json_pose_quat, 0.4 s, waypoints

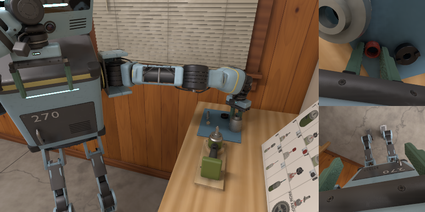R 299 2 370, 0 0 -100, 0 -100 0, 110. L 232 794 23, 0 0 -100, -98 -21 0, 28. Base. Camera 930 72 615, -80 35 -48, 40 92 -1
{"right": {"position": [0.299, 0.002, 0.370], "rotation": [0.001, 1.000, 0.001, 0.001], "gripper": 0.110}, "left": {"position": [0.232, 0.794, 0.023], "rotation": [0.001, 0.778, -0.628, 0.000], "gripper": 0.028}, "base": [0.000, 0.000, 0.000]}

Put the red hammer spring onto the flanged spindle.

{"left": {"position": [0.232, 0.794, 0.028], "rotation": [0.001, 0.779, -0.627, 0.001], "gripper": 0.016}}
